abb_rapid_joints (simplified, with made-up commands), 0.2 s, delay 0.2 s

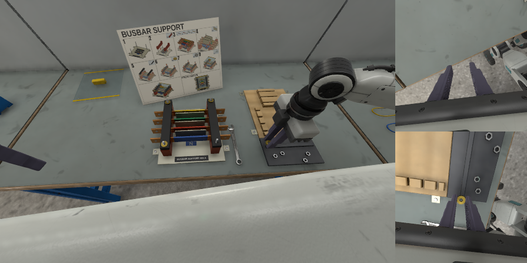R joints 76 75 -84 132 82 -87 -27, 326 -293 40, 0 0 -100, -100 9 0, 19. L joints 132 91 -119 128 -83 101 15, 310 390 141, 0 0 -100, -39 -92 0, 41. Torso joints 323. Base. Camera 138 -10 469, 52 -7 -85, -14 -99 0
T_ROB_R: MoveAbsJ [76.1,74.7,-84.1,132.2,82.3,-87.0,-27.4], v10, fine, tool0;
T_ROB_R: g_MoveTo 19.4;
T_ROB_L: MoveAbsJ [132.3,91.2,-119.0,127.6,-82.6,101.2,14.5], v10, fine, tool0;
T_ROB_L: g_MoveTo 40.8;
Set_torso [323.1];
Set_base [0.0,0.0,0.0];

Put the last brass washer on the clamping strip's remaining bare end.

T_ROB_R: MoveAbsJ [83.2,55.4,-82.0,131.8,88.8,-94.5,-8.8], v400, fine, tool0;
T_ROB_R: g_MoveTo 0.0;
Set_base [0.2,0.1,0.0];
